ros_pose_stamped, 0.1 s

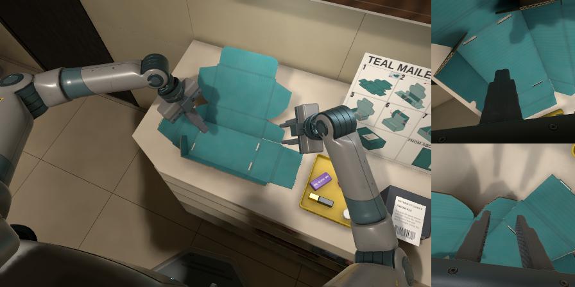R 614 -213 89, 29 39 -88, -86 -31 -42, 40. L 569 42 101, -5 -39 -92, 88 -45 14, 0. Base. Camera 145 -192 934, 41 19 -89, 27 -96 -9
right_pose: {position: {x: 0.6140, y: -0.2128, z: 0.0890}, orientation: {x: -0.808, y: 0.535, z: -0.014, w: 0.248}}
right_gripper: {position: 0.0402}
left_pose: {position: {x: 0.5687, y: 0.0418, z: 0.1012}, orientation: {x: 0.841, y: 0.501, z: -0.125, w: 0.160}}
left_gripper: {position: 0.0000}
base: {forward: 0.0000, left: 0.0000, turn_left: 0.000}

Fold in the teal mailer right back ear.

right_pose: {position: {x: 0.6411, y: -0.2252, z: 0.0940}, orientation: {x: -0.868, y: 0.442, z: -0.074, w: 0.212}}
left_pose: {position: {x: 0.5712, y: 0.0251, z: 0.0563}, orientation: {x: 0.763, y: 0.616, z: -0.139, w: 0.135}}
base: {forward: 0.0000, left: -0.0002, turn_left: 0.000}
